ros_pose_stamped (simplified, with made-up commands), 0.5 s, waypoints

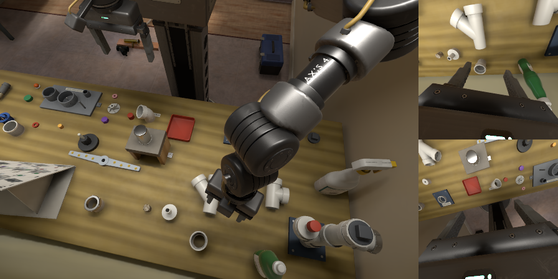R 316 20 337, 0 0 -100, 0 -100 0, 110. L 600 337 170, 17 -10 -98, 30 95 -4, 73. Base. Camera 696 324 723, -44 -11 -89, -23 97 -1
right_pose: {position: {x: 0.3164, y: 0.0200, z: 0.3369}, orientation: {x: 1.000, y: 0.000, z: 0.001, w: 0.000}}
right_gripper: {position: 0.1100}
left_pose: {position: {x: 0.6004, y: 0.3374, z: 0.1704}, orientation: {x: 0.151, y: 0.984, z: -0.036, w: 0.090}}
left_gripper: {position: 0.0730}
base: {forward: 0.0000, left: 0.0000, turn_left: 0.000}

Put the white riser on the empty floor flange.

right_pose: {position: {x: 0.3164, y: 0.0197, z: 0.3367}, orientation: {x: 1.000, y: 0.000, z: 0.000, w: 0.000}}
left_pose: {position: {x: 0.6762, y: 0.2915, z: 0.0793}, orientation: {x: 0.255, y: 0.952, z: -0.044, w: 0.167}}
